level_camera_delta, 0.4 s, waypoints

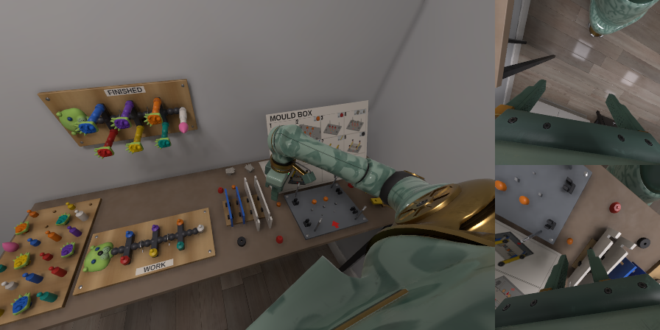R 99 485 370, 1 100 -1, -49 0 -87, 36. L -463 449 -186, 0 100 2, 47 2 -88, 110. Base. Head -36 44. Camera 579, 0 70 72, 100 0 0

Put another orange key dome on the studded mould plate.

R396500577500500501500 L500500500500500500500 B500500500
